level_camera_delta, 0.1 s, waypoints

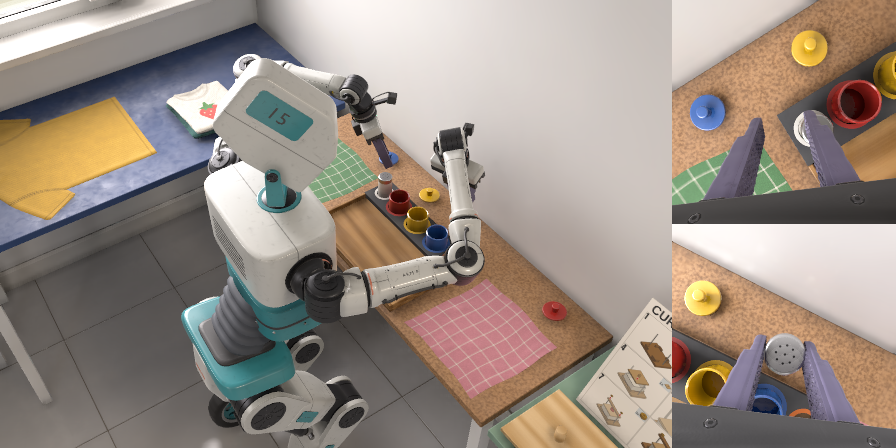R 300 1374 1448, 22 94 28, 79 0 -62, 39. L 104 1386 1621, 34 94 4, 16 -1 -99, 44. Base. Camera 1512, -2 71 70, 100 3 0

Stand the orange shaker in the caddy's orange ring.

R495493475500495501490 L500501525501490500500 B500500500
